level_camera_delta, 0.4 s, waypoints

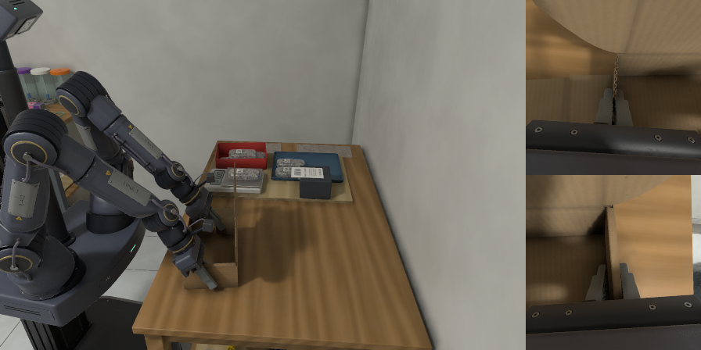R -133 715 728, 51 86 -9, 6 -14 -99, 17. L -129 700 950, 63 78 -3, -4 0 -100, 2. Base. Camera 741, 0 48 88, 100 0 0

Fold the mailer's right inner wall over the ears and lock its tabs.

R501514500499502500497 L499500499500501500501 B500500500
